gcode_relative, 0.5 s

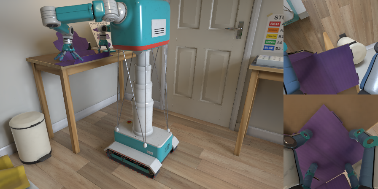R 469 -104 817, 0 1 -100, -100 4 0, 91, tips 0 -52 123, 51 0 123, 0 52 123, -50 0 123. L 433 300 825, -7 17 -98, -39 90 18, 126, tips 0 105 99, 104 0 100, 0 -104 100, -104 0 100. Base. Camera -737 1162 1133, 50 -78 -38, -84 -54 0

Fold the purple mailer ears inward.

T1 G91 G1 X0.0 Y0.0 Z0.0 A0.0 B0.0 C0.0 S75.7
T1 M100 (middle) 0.0 -1.1 0.0
T1 M100 (ring) -1.1 0.0 -0.1
T2 G91 G1 X41.0 Y-30.9 Z1.7 A1.0 B0.6 C-1.0 S126.1
